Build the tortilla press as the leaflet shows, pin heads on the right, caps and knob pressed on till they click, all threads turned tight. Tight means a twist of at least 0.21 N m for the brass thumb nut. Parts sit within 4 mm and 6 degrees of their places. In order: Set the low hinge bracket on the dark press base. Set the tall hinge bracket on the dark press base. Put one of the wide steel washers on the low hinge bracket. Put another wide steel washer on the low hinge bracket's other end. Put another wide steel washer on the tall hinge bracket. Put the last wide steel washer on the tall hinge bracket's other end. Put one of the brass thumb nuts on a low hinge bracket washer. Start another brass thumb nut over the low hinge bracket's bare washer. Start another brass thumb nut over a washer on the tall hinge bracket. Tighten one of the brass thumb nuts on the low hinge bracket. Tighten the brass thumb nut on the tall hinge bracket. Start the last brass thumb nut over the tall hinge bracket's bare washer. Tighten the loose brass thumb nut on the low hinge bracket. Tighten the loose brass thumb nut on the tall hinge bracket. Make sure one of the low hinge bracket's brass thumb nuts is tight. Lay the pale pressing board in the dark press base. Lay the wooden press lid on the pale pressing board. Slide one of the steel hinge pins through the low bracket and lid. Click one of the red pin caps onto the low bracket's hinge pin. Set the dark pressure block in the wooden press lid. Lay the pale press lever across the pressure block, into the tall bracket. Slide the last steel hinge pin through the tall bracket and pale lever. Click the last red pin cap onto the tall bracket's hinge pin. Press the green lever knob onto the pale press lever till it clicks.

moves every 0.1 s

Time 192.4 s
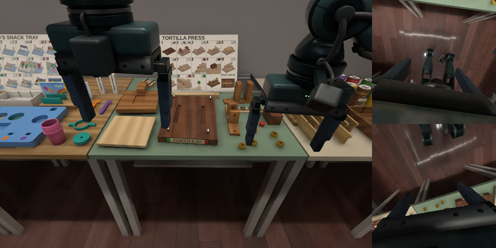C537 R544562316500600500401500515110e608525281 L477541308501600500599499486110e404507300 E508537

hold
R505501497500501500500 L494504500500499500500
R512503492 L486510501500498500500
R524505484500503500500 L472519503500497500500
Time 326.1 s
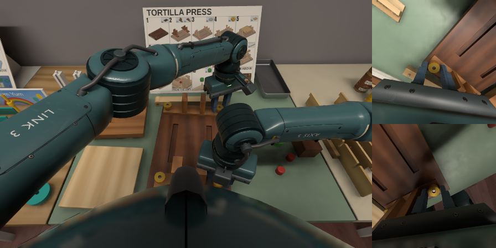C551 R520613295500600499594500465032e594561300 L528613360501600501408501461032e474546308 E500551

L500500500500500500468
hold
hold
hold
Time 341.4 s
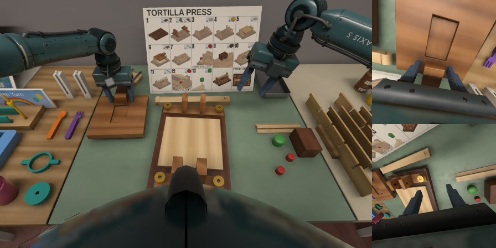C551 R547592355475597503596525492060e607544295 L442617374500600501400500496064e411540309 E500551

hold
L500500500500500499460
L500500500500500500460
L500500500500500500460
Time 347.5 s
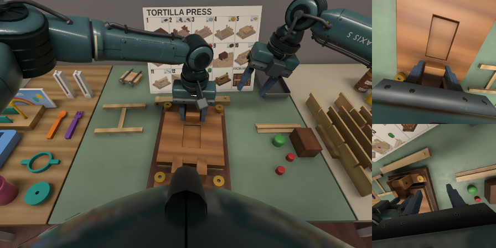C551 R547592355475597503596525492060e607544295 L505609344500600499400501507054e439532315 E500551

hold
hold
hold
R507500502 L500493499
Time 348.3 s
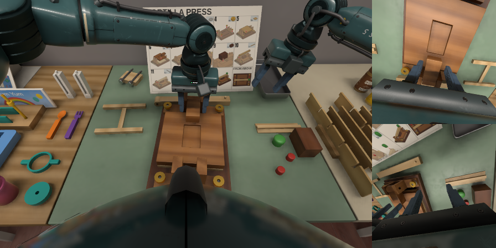C551 R561592360475597503596525492060e609544293 L505597344500600499400500507054e438526315 E500551

R533499511 L500466500
R524500508 L499474500
R514500505 L500484500
R506500502 L500493500
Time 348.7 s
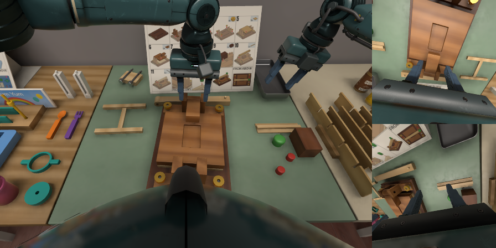C551 R570592363475597503596525492060e611544292 L504588344500600499400500507054e437521314 E500551

hold
hold
hold
B500500502
B500500509
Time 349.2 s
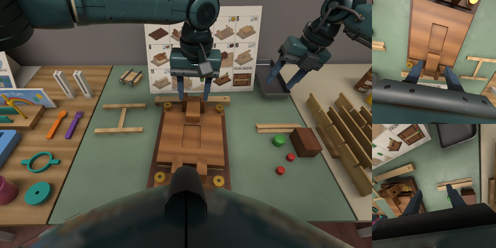C551 R570592363475597503596525492060e611543292 L504587344500600499400500507054e437521314 E500551

B501501519
B501503529
B501504538
B501504546
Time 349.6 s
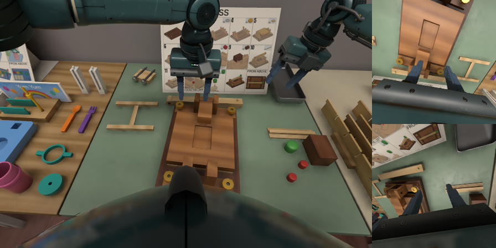C551 R570592363475597503596525492060e611543292 L504587344500600499400500507054e437521313 E500551

B501504554
B501505561
B501505566
B501506571
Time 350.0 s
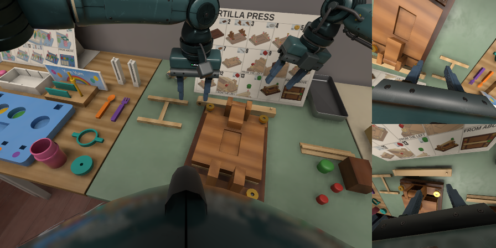C551 R570592363475597503596525492060e611543292 L504587344500600499400500507054e437521313 E500551

B502506575
B502506577
B502507578
B501507578
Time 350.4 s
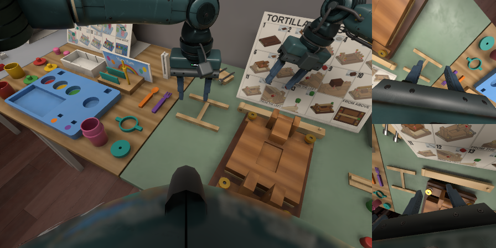C551 R570592363475597503596525492060e610543292 L504587344500600499400500507054e437521313 E500551

B501506577
B501506574
B502506570
B502505565
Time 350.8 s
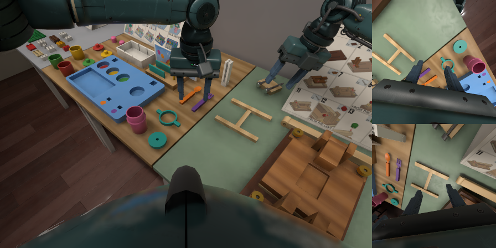C551 R570592363475597503597525492060e611543292 L504587344500600499400500507054e437521313 E500551

B501505559
B501504552
B501504544
B501503536
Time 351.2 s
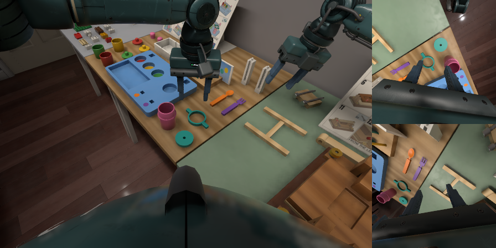C551 R570592363475597503597525492060e611543292 L504587344500600499400500507054e437521314 E500551

B501502526
B500501516
B500501507
hold
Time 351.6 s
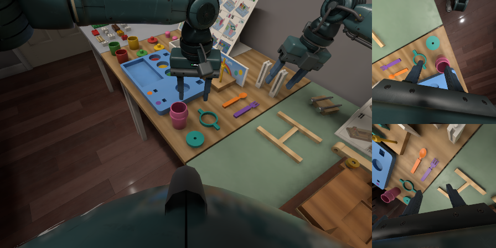C551 R570592363475597503597525492060e611543292 L504587344500600499400500507054e437521314 E500551

hold
hold
hold
hold
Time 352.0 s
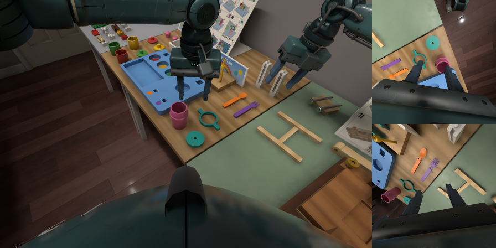C551 R570592363475597503596525492060e611543292 L504587344500600499400500507054e437521314 E500551

R507503502502493497470
R515506504504485494500
R523509507506476490500
R530513510507468486500
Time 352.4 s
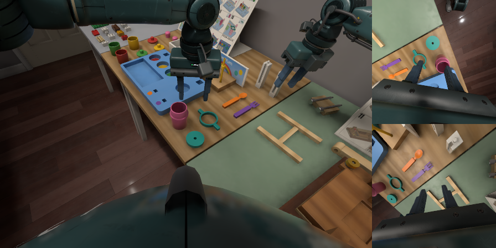C551 R578595365486599504597513521034e610543292 L504587344500600499400500507054e437521314 E500551

R534514511506464484500
R535514511504463484500
R535513510502463484500
R535513510501463483500
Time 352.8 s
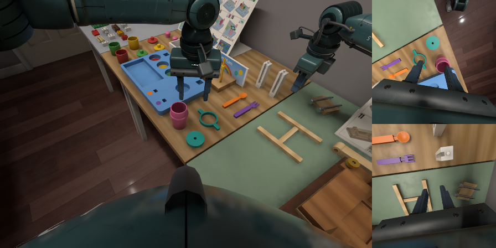C551 R594601370508599507570490571030e609543293 L504587344500600499400500507054e437521313 E500551

R535513511499463483500
R535513511496464483500
R534514510494464482500
R532515510492465482500
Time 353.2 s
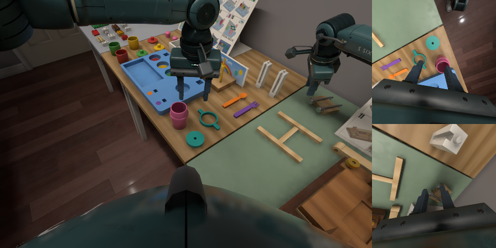C551 R607606373527596510525484595030e607544295 L504587344500600499400500507054e437521313 E500551

R528518508491467483500
R522520506491471484500
R513517504492479488500
R506511502495487493500
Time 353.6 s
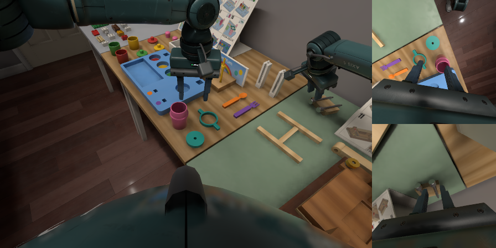C551 R617615376544589512478498597030e603547298 L504587344500600499400500507054e437521313 E500551

R501505501498494496500
R500502500499498499500
hold
hold
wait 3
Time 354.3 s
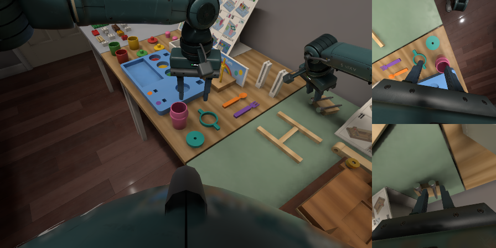C551 R618616377545588512474500597030e602548298 L504587344500600499400500507054e437521314 E500551

R503509499500501500500
R505518498500503500500
R503521498
R501517500
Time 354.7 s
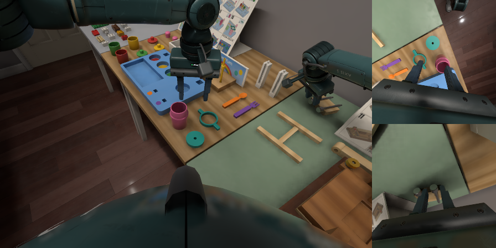C551 R619621376546588511477500597030e601551299 L504587344500600499400500507054e437521314 E500551

R500510500
R500503500
hold
R500500500500500500470
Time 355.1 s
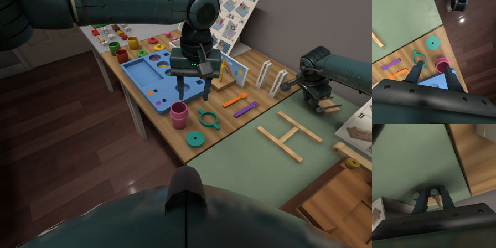C551 R619624376546588511477500597030e600552299 L504587344500600499400500507054e437521314 E500551

hold
R500500500
hold
hold
hold
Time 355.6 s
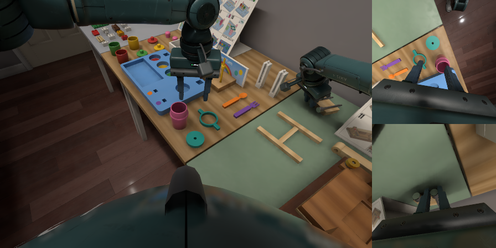C551 R619624376546588511477500597019e600552299 L504587344500600499400500507054e437521314 E500551

R500491500
R500479499
R499463498
R496450494
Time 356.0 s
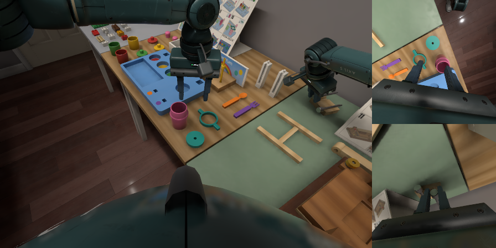C551 R619615375545588511477500597019e603547298 L504587344500600499400500507054e437521313 E500551

R492445487
R488446479500500499500
R482452470
R478458463
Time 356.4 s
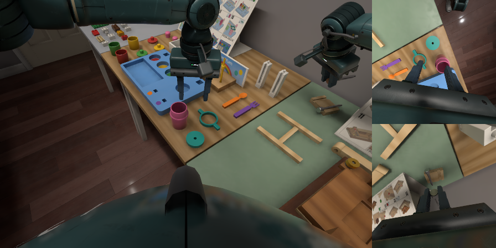C551 R613592367546588512476499597019e613537290 L504587344500600499400500507054e437521314 E500551

R478466463e515484482
R480473467
R486482476
R491489486
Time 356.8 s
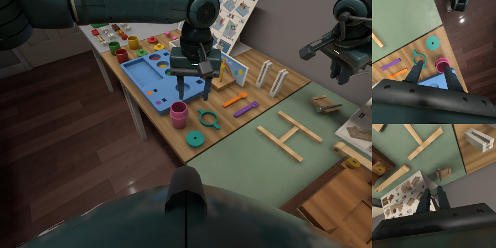C551 R605580353546588512476500597019e618531283 L504587344500600499400500507054e437520314 E500551

R496495494
hold
hold
B500500499
B500499495
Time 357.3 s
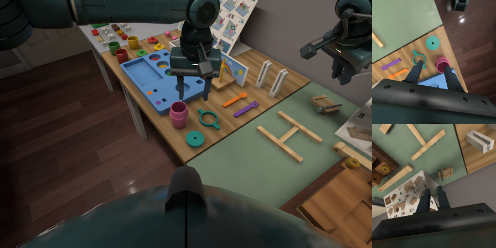C551 R604578351546588511477500597019e619531282 L504587344500600499400500507054e437520313 E500551

B499498486
B498496476
B498495467
B497493458
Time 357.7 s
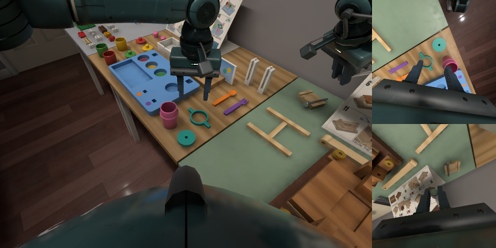C551 R604578351546588511477500597019e619531282 L504587344500600499400500507054e437520314 E500551

B496492450
B496491443
B495490436
B495490431
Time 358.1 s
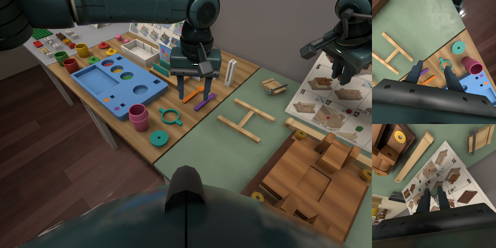C551 R604578351546588511477500597019e619531282 L505587344500600499400500507054e437520313 E500551

B495489427
B494488424
B494488422
B494488422
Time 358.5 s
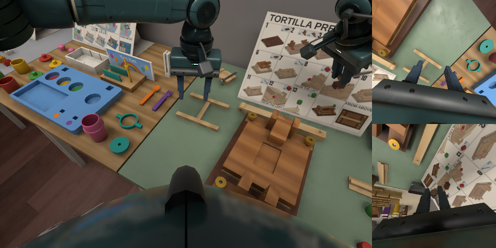C551 R603579351546588511477500597019e618531282 L504587344500600499400500507054e437520313 E500551

B494488422
B494489424
B494489427
B495489432
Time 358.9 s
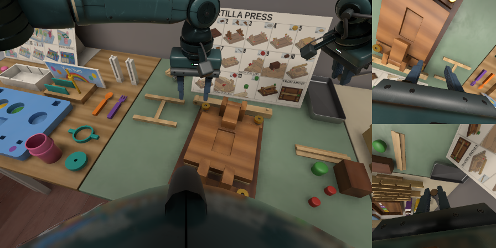C551 R604578351546588511477500597019e619531282 L504587344500600499400500507054e437520313 E500551

B496490438
B496492444
B496493451
B497494459
